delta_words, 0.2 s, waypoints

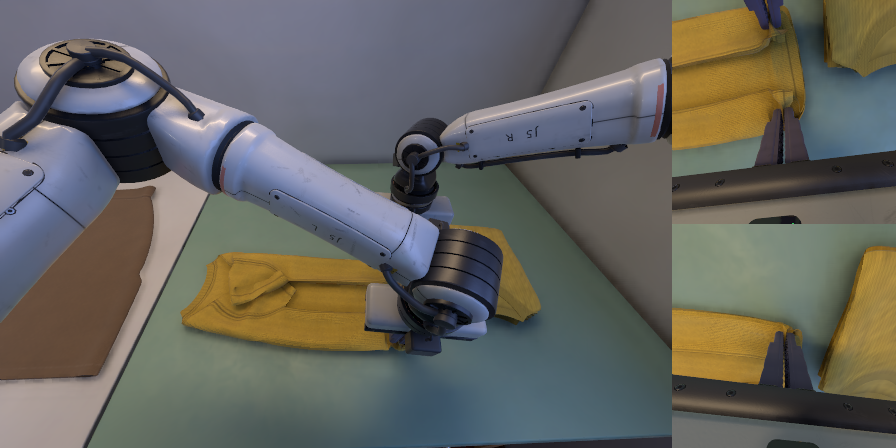R 117 433 310, 0 100 -4, 99 0 -11, 4. L 103 434 175, 2 98 21, 100 0 -10, 4. Base. Head 3 45. Camera 1260, 0 71 71, 100 0 0

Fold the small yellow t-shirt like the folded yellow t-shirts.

R left 7 up 12 away 2 close 4 L left 7 up 12 open 1 B500500500 E500500
